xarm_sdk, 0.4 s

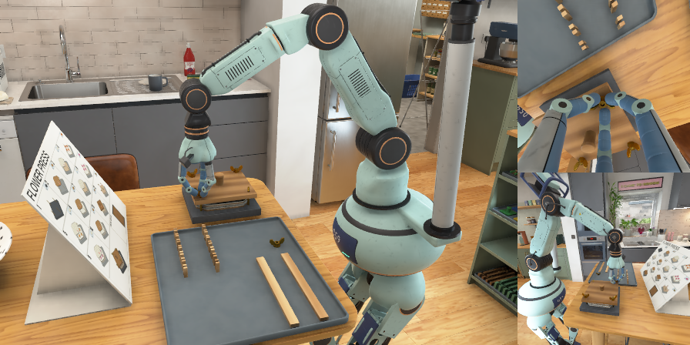R 493 -28 1037, -1 1 -100, 53 -85 -1, 14, tips 0 -15 147, 11 5 146, -15 11 146. Base. Camera 654 996 1545, -28 -87 -40, -96 29 2
arm.set_servo_cartesian([493.0, -28.0, 1036.8, -179.5, 0.2, 31.9])
arm.set_gripper_position(84)
arm.move_thumb(0.0, -14.6, 146.7)
arm.move_index(11.4, 4.6, 146.3)
arm.move_middle(-14.9, 10.6, 146.5)
base.move(0.0, 0.0, 0.0)

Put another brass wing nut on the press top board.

arm.set_servo_cartesian([493.7, -31.2, 1039.3, -179.5, 0.2, 32.1])
arm.set_gripper_position(282)
arm.move_thumb(0.0, -29.4, 146.7)
arm.move_index(28.3, 16.1, 146.3)
arm.move_middle(-25.9, 15.6, 146.5)
base.move(0.1, -0.1, 0.0)
